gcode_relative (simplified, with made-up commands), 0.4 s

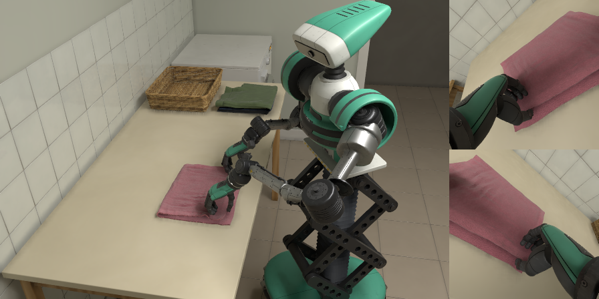R 331 -189 26, -1 7 -100, 88 -47 -4, 32, tips 15 23 124, 21 71 126, 4 71 125, -12 71 121, -27 73 109. L 445 18 27, -4 -2 -100, -88 47 3, 33, tips 15 -23 125, 21 -71 125, 4 -70 125, -13 -71 121, -27 -73 109. Base. Camera 747 1272 1046, -21 -83 -52, -96 27 -4

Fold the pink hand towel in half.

T1 G91 G1 X0.2 Y0.9 Z-0.3 A0.0 B-0.5 C0.0 S32.1
T2 G91 G1 X-1.0 Y0.8 Z-1.3
